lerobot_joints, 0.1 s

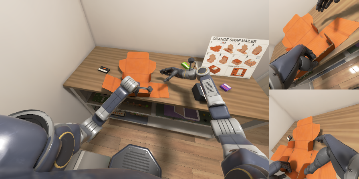R joints 28 55 -48 51 92 -64 13, 634 -85 123, -26 85 -46, 96 18 -21, 96, tips 15 -19 120, 21 110 123, 4 112 122, -12 113 119, -28 110 98. L joints 18 26 -48 101 2 -89 32, 491 81 48, -6 0 -100, -100 1 6, 0, tips 16 -41 124, 21 -54 124, 4 -53 123, -12 -50 121, -28 -53 109. Torso joints 562. Base. Head 12 53. Camera 103 14 615, 59 12 -80, 20 -98 0
{"right_j1.pos": 28.4, "right_j2.pos": 54.5, "right_j3.pos": -48.0, "right_j4.pos": 51.0, "right_j5.pos": 91.9, "right_j6.pos": -64.1, "right_j7.pos": 13.3, "right_grip.pos": 100, "right_thumb_x.pos": 15.0, "right_thumb_y.pos": -18.6, "right_thumb_z.pos": 120.2, "right_index_x.pos": 20.7, "right_index_y.pos": 109.5, "right_index_z.pos": 122.6, "right_middle_x.pos": 4.1, "right_middle_y.pos": 112.1, "right_middle_z.pos": 121.9, "right_ring_x.pos": -12.3, "right_ring_y.pos": 113.0, "right_ring_z.pos": 118.6, "right_little_x.pos": -28.2, "right_little_y.pos": 110.1, "right_little_z.pos": 98.3, "left_j1.pos": 18.2, "left_j2.pos": 26.0, "left_j3.pos": -48.3, "left_j4.pos": 101.1, "left_j5.pos": 2.4, "left_j6.pos": -89.0, "left_j7.pos": 32.0, "left_grip.pos": 0, "left_thumb_x.pos": 16.2, "left_thumb_y.pos": -41.2, "left_thumb_z.pos": 123.7, "left_index_x.pos": 20.8, "left_index_y.pos": -54.2, "left_index_z.pos": 124.3, "left_middle_x.pos": 4.5, "left_middle_y.pos": -52.7, "left_middle_z.pos": 123.3, "left_ring_x.pos": -12.0, "left_ring_y.pos": -50.1, "left_ring_z.pos": 120.5, "left_little_x.pos": -27.8, "left_little_y.pos": -52.9, "left_little_z.pos": 109.2, "t1.pos": 561.5, "forward.pos": 0.0, "left.pos": 0.0, "turn_left.pos": 0.0, "pan.pos": 11.6, "tilt.pos": 52.8}

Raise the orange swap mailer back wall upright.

{"right_j1.pos": 29.5, "right_j2.pos": 50.0, "right_j3.pos": -46.7, "right_j4.pos": 54.7, "right_j5.pos": 89.9, "right_j6.pos": -57.2, "right_j7.pos": 25.3, "right_grip.pos": 100, "right_thumb_x.pos": 15.1, "right_thumb_y.pos": -18.7, "right_thumb_z.pos": 120.1, "right_index_x.pos": 20.9, "right_index_y.pos": 113.6, "right_index_z.pos": 120.4, "right_middle_x.pos": 4.2, "right_middle_y.pos": 111.8, "right_middle_z.pos": 122.5, "right_ring_x.pos": -12.3, "right_ring_y.pos": 112.7, "right_ring_z.pos": 118.5, "right_little_x.pos": -28.2, "right_little_y.pos": 109.9, "right_little_z.pos": 98.4, "left_j1.pos": 18.3, "left_j2.pos": 25.5, "left_j3.pos": -48.5, "left_j4.pos": 99.8, "left_j5.pos": 2.3, "left_j6.pos": -88.1, "left_j7.pos": 31.9, "left_grip.pos": 0, "left_thumb_x.pos": 18.5, "left_thumb_y.pos": -68.9, "left_thumb_z.pos": 109.4, "left_index_x.pos": 20.1, "left_index_y.pos": -40.6, "left_index_z.pos": 118.4, "left_middle_x.pos": 4.7, "left_middle_y.pos": -47.9, "left_middle_z.pos": 121.2, "left_ring_x.pos": -11.5, "left_ring_y.pos": -49.0, "left_ring_z.pos": 120.0, "left_little_x.pos": -27.8, "left_little_y.pos": -52.9, "left_little_z.pos": 109.2, "t1.pos": 560.8, "forward.pos": 0.1, "left.pos": 0.0, "turn_left.pos": 0.0, "pan.pos": 11.6, "tilt.pos": 52.8}
